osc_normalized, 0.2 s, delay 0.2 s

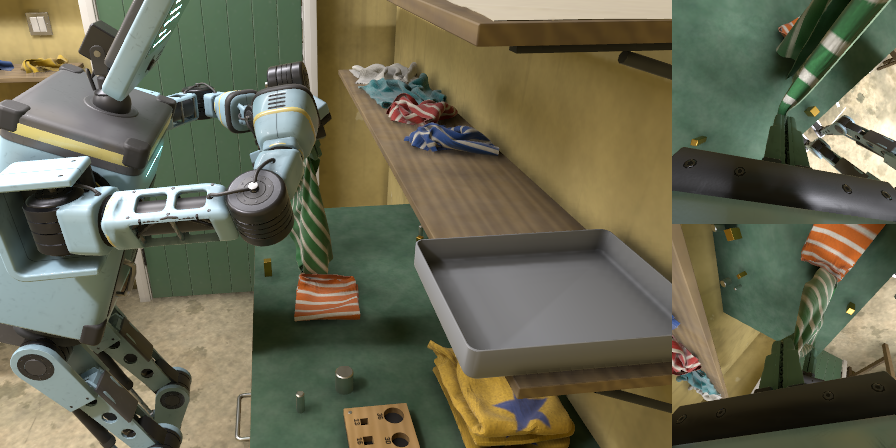R 489 58 1172, 26 43 -86, -76 -46 -46, 2. L 413 237 996, 23 -40 -89, -78 -62 8, 2. Base. Camera 418 -1089 1600, 9 88 -47, 99 -10 0

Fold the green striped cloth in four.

[0.000, 0.046, -0.002, 0.000, 0.000, 0.000, 0.98, 0.002, 0.047, 0.003, 0.000, 0.000, 0.000, 0.99, 0.000, -0.046, 0.000]
